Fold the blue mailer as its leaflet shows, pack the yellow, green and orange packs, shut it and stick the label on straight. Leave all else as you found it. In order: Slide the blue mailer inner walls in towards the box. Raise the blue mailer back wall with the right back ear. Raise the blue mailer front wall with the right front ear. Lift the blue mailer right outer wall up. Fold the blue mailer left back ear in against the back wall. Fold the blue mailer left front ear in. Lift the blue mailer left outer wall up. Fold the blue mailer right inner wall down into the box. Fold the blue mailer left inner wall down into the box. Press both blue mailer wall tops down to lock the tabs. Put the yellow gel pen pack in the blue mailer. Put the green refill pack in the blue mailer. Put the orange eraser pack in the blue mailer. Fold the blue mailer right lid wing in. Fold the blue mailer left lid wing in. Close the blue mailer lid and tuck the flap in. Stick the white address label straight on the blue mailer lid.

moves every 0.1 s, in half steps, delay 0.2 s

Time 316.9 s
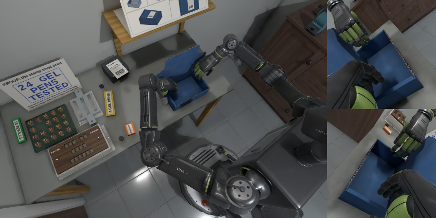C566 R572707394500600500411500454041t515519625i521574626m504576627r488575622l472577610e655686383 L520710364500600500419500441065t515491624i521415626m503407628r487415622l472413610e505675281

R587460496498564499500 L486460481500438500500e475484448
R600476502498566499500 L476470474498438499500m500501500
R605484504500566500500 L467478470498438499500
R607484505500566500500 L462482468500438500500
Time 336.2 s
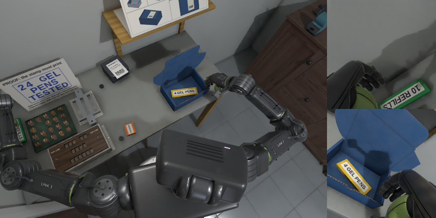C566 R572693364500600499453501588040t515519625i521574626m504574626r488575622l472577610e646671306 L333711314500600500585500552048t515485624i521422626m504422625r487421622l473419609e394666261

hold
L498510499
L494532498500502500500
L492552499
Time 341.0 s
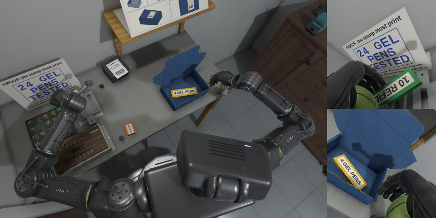C566 R579693366500600500448501586040t515519625i521574626m504574626r488575622l472577610e656671312 L400698345482598511585521452031t515476624i521430625m504430625r487430622l472433610e406667256

B490437536
B490435537
B490435537
B490437535
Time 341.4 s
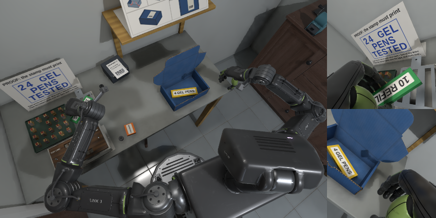C566 R595693374500600500439501579040t515519625i521574626m504574626r488575622l472577610e674671327 L419698332481598509590521462031t515476624i521430625m504430625r487430622l472433610e431667246

B490441533
B491446530
B492453527
B493462522
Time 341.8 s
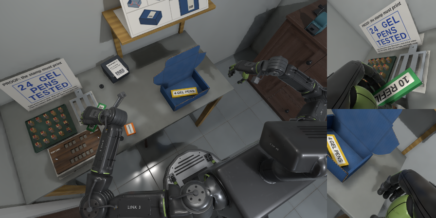C566 R608693383500600499431500572040t515519625i521574626m504574626r488575622l472577610e692671345 L438698323480598507594521471031t515476624i521430625m504430625r487430622l472433610e460667238

B495472516
B497482510
B499492505
hold
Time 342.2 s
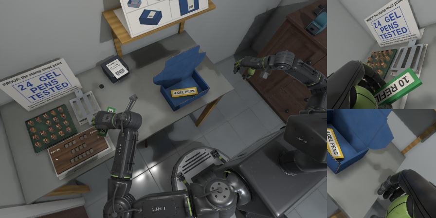C566 R616693389500600499427500568040t515519625i521574626m504574626r488575622l472577610e702671357 L449698319480598505595521477031t515476624i521430625m504430625r487430622l472433610e478667235

hold
hold
hold
L524496510500506500500
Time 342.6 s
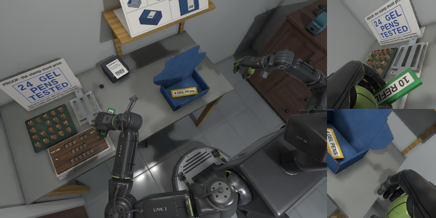C566 R615693389500600500426501568040t515519625i521574626m504574626r488575622l472577610e703671359 L449699318480598505595521478031t515476624i521430625m504430625r487430622l472433610e480667234

L549498523500514500500
L574500536501524503500
L592500549501532503500
L603500554500534500500
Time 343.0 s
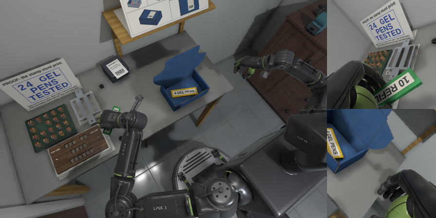C566 R615693390500600499426501568040t515519625i521574626m504574626r488575622l472577610e703671358 L456698322480598507593521471031t515476624i521430625m504430625r487430622l472433610e480668236

L605498554500534500500e501514544
L603498554501534503500e503512549
L601500553501534503500e506516553
L602500551502534501500e511520559
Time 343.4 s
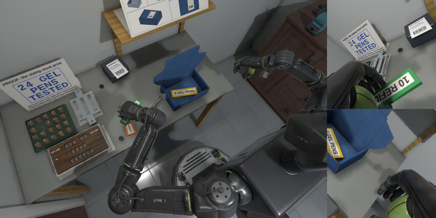C566 R615693390500600499426501568040t515519625i521574626m504574626r488575622l472577610e703671359 L478699334481597512583522449031t515476624i521430625m504430625r487430622l472433610e480671244

L602498551502534501500e512516562
L603498554502534501500e515514565
L603500554500534500500e520514570
L601504555500530500500e526514575
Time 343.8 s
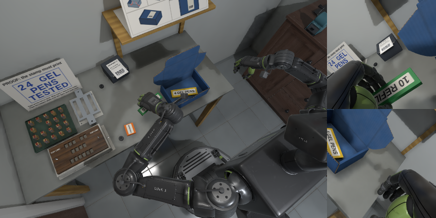C566 R615693390500600500426501568040t515519625i521574626m504574626r488575622l472577610e703671359 L500699346484597517567524430031t515476624i521430625m504430625r487430622l472433610e482675256

L597506557500522500500e534514582
L595508563500512500500e543514591
L593512567499504497500e556514596
L591514568e567510597
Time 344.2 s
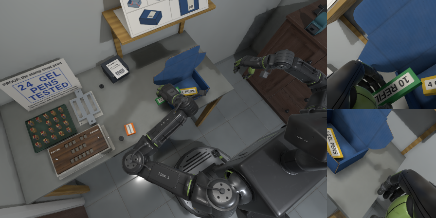C566 R615693390500600500426501568040t515519625i521574626m504574626r488575622l472577610e703671359 L522700359487597520552524418031t515476624i521430625m504430625r487430622l472433610e488678273

L588514564498500499500
L572512551498500499500
L552508536
L525502517501500498500
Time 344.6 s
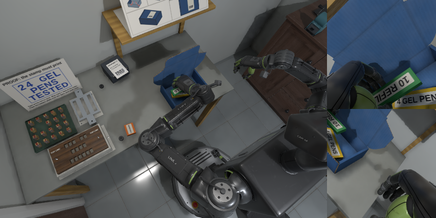C566 R616693390500600499426501568040t515519625i521574626m504574626r488575622l472577610e703671359 L539703372488598518552522417031t515476624i521430625m504430625r487430622l472433610e502680294

L507498503
hold
hold
L497522501492502494500
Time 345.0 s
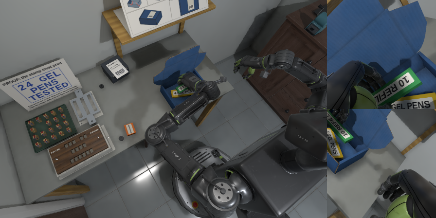C566 R615693390500600499426501568040t515519625i521574626m504574626r488575622l472577610e703671359 L546705377489598518552521417031t515476624i521430625m504430625r487430622l472433610e508681299

L495548507483502488500
L492566508478500486500t499480494i499509498m501506499e509516500
L492570508478500486500e511516500
L494556504484500491500e509514500
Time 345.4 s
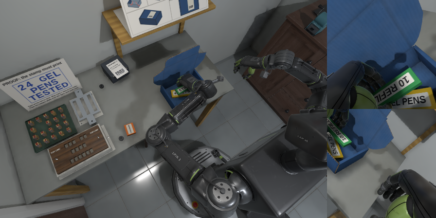C566 R616693390500600499426501568040t515519625i521574626m504574626r488575622l472577610e703671359 L546712378494599509552511415031t515476624i521430625m504430625r487430622l472433610e509683299

L498536499
L501520498
L499514497t499485496i500507499m500505499r501503499
L499506497t500495499i500502500m500502500r500501500
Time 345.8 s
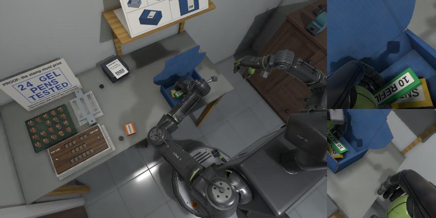C566 R616693390500600499426501568040t515519625i521574626m504574626r488575622l472577610e703671359 L545723379500600500553500415031t515475624i521430625m505430625r487430622l472433610e510686299

Lt500501500i500499500m500499500r500499500l500499500
Lt500503500i500497500m500497500r500497500l500496500
Lt500504500i500495500m500495500r500495500l500494500
Lt500509500i500491500m500491500r500492500l500486500
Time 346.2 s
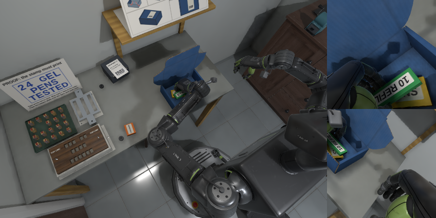C566 R616693390500600499426501568040t515519625i521574626m504574626r488575622l472577610e703671359 L545725379500600500553500415033t515477624i521429626m505429626r487429622l472433610e510687298

Li500494500m500491500l500489500
Lt500505500i500497500m499492499r500496500
Lt500501500
Lm500501500
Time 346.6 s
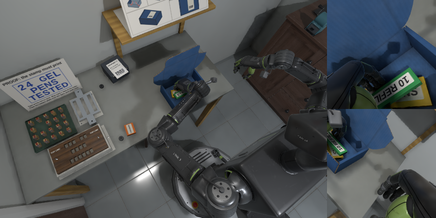C566 R616693390500600499426501568040t515519625i521574626m504574626r488575622l472577610e703671359 L545725379500600500553500415049t515485624i521421626m505421625r487422622l472420610e510687298

L499492497m500503501
L502464496m500504501
L502434494m500502500
L503418493
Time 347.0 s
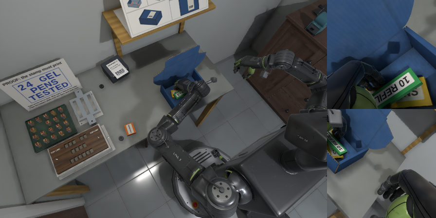C566 R616693390500600499426501568040t515519625i521574626m504574626r488575622l472577610e703671359 L545724379500600500553500415052t515486624i521420626m504418625r487420622l472418610e510687298

L500418491t500506500i500494500m500494500r500494500l500494500
L487436484t500513500i500487500m500487500r500487500l501490499
L468452473500502500500e470476485
L443456456500504500500l500494498e448478460
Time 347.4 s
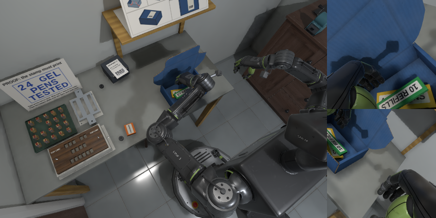C566 R616693390500600499426501568040t515519625i521574626m504574626r488575622l472577610e703671359 L545707378500600500553501415057t515489624i521417626m504417626r487417622l472414610e509681301

L425456441500506500500
L413470434501506498500
L408488430499506497500
L407498427498506499500
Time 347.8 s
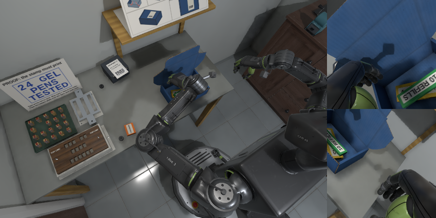C566 R615693390500600499426501568040t515519625i521574626m504574626r488575622l472577610e703671359 L532698368499600501550501413076t515499624i521408626m504408625r487408622l472406607e500676293

L407500427500506500500
L407498427500504500500e454488391
L407498427500504500500
L405498428500506500500
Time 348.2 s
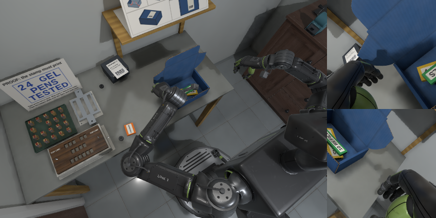C566 R615693390500600499426501568040t515519625i521574626m504574626r488575622l472577610e703671358 L512698352500600501546500411076t515499624i521408626m504408625r487408622l472406607e487677272

L405500428500506500500
L407504429500504500500
L410512431500504500500
L415530435500506500500
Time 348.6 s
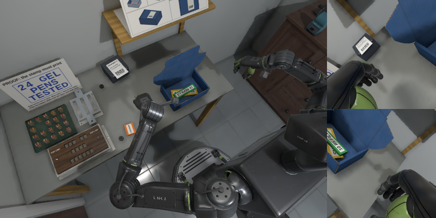C566 R615693390500600499426501568040t515519625i521574626m504574626r488575622l472577610e703671358 L492698337500600500543500410076t515499624i521408626m504408625r487408622l472406607e481673248

L422544440500506500500
L436544451
L454532465500502500500
L478518482
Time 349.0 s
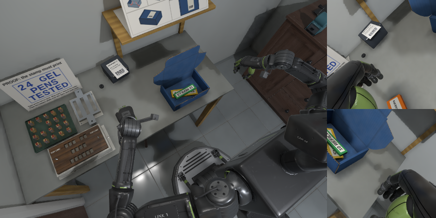C566 R615693390500600499426501568040t515519625i521574626m504574626r488575622l472577610e703671358 L476704325500600500539500408076t515499624i521408626m504408625r487408622l472406607e481668227

hold
hold
hold
hold
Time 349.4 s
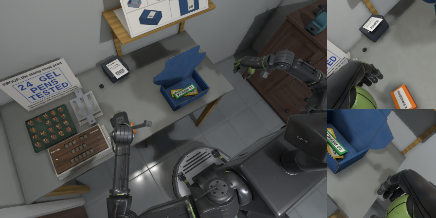C566 R615693390500600500426501568040t515519625i521574626m504574626r488575622l472577610e703671358 L470709320500600500538500408076t515499624i521408626m504408625r487408622l472406607e482666222

hold
L502498501
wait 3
L506520502
L509542504500502500500
L511564505
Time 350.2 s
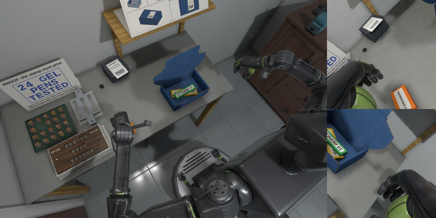C566 R615693390500600500426501568040t515519625i521574626m504574626r488575622l472577610e703671358 L470709320500600500538500408076t515499624i521408626m504408625r487408622l472406607e482667222

L509574504e502516505
L506564502
L502542501
L500526500
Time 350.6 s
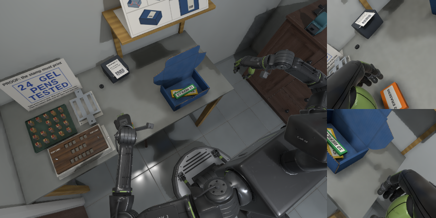C566 R615693390500600500426501568040t515519625i521574626m504574626r488575622l472577610e703671358 L472722321500600499537499407076t515499624i521408626m504408625r487408622l472406607e483670223

L500514500t500493500i500505500m500506500r500506500l500505502
L500504500t500487500i500511500m500512500r500512500l500511502
L501500498t500487500i500511500m500512500r500512500l500512501
Lt500490500i500511500m500510500r500506500l500510500
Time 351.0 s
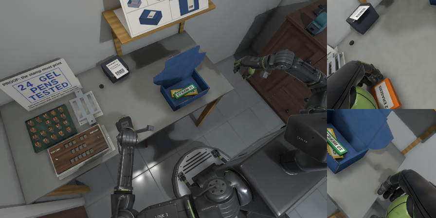C566 R615693390500600500426501568040t515519625i521574626m504574626r488575622l472577610e703671359 L472729322500600500537500407074t515497624i521409626m504409625r487409622l472407608e483672224

Lt500496500i500499500m500500499r500501500l500501500
Lt501487499i500502500m500501499r500501500
Lt501478497i500506499m500502499r500502500
Li500509499m500505499
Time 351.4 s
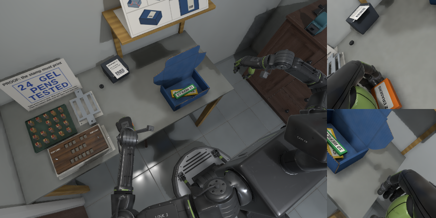C566 R615693390500600500426501568040t515519625i521574626m504574626r488575622l472577610e703671359 L472729322500600500537500407057t515490625i521418626m504418626r487419622l472420609e483672223

Lt500478497i500513499m500509499l500504500
Lr501504499
L500496500
L501482498
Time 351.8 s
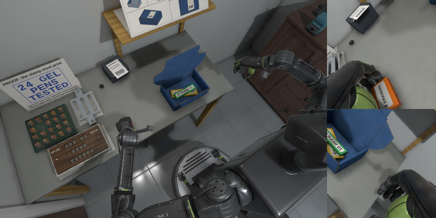C566 R615693390500600500426501568040t515519625i521574626m504574626r488575622l472577610e703671359 L472729321500600500537500407055t516487624i521417625m504417625r487418622l472420610e483672223

L503464499
L504442502
L507424505
L517408512
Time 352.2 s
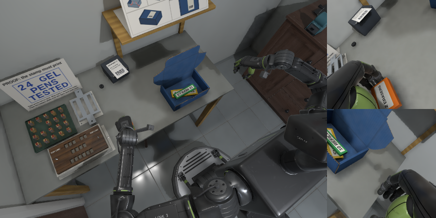C566 R615693390500600500426501568040t515519625i521574626m504574626r488575622l472577610e703671359 L472724321500600500537500407055t516488625i521418626m504418625r487418621l472422609e483671223

L531406520
L552428536502500501500
L572458551506498502500t499477496m501507499
L585478561506494502500
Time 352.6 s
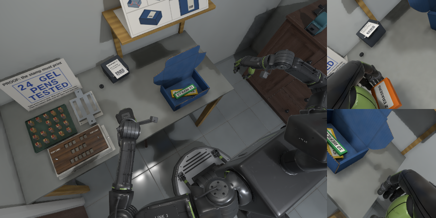C566 R615693390500600500426501568040t515519625i521574626m504574626r488575622l472577610e703671359 L477706325500600500538500407055t516488625i521418626m504418625r487419621l472422609e482668226

L590486565505494504500
L593490567507494505500e507528599
L595492567507494503500e513524601
L594490565507494503500
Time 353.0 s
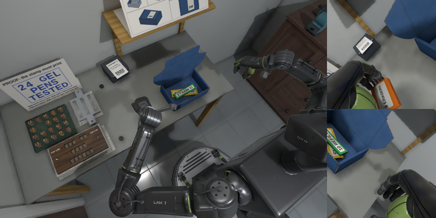C566 R615693390500600500426501568040t515519625i521574626m504574626r488575622l472577610e703671359 L495701339497600504541505409055t515488624i521418626m504418625r488418621l472422609e481674242

L594490565507494503500
L593490567507494503500
L593492567507494505500
L592492564507494505500
